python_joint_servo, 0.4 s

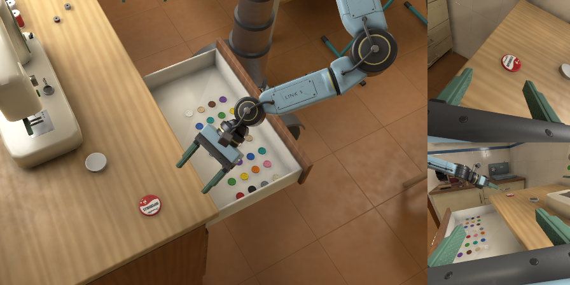R joints 1 26 -24 107 -77 45 -86, 379 -40 289, 29 96 -7, 95 -28 13, 110. L joints 9 67 -37 93 -2 -29 -94, 501 511 219, 83 19 -53, 28 -96 8, 80. Torso joints 357. Camera 704 915 1177, -26 -42 -87, -88 48 4
right.servo_j([0.016, 0.461, -0.421, 1.860, -1.338, 0.793, -1.501])
right.gripper.move(0.110)
left.servo_j([0.160, 1.169, -0.642, 1.626, -0.029, -0.502, -1.648])
left.gripper.move(0.080)
torso.move(0.357)

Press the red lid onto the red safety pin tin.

right.servo_j([0.016, 0.461, -0.421, 1.861, -1.337, 0.794, -1.502])
left.servo_j([0.577, 0.881, -0.816, 1.324, 0.239, -0.833, -1.933])
